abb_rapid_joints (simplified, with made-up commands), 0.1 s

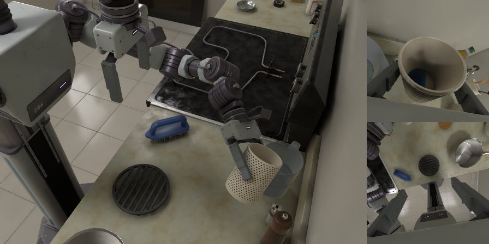R joints 157 0 -127 80 -77 71 155, 445 -41 456, 0 0 -100, 0 -100 0, 104. L joints 59 22 -37 79 -50 -20 92, 742 19 206, 64 -66 -39, -45 -74 50, 93. Torso joints 790. Camera 736 -448 853, -27 63 -73, 92 40 0
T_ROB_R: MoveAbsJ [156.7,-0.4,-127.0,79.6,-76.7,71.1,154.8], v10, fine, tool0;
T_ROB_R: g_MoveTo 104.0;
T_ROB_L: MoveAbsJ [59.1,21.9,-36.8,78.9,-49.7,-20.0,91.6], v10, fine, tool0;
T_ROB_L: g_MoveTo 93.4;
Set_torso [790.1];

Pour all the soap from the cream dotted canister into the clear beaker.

T_ROB_R: MoveAbsJ [156.7,-0.3,-126.8,79.7,-76.7,71.0,154.9], v10, fine, tool0;
T_ROB_L: MoveAbsJ [58.4,21.9,-32.8,75.7,-50.9,-14.4,95.8], v200, fine, tool0;
T_ROB_L: g_MoveTo 80.0;
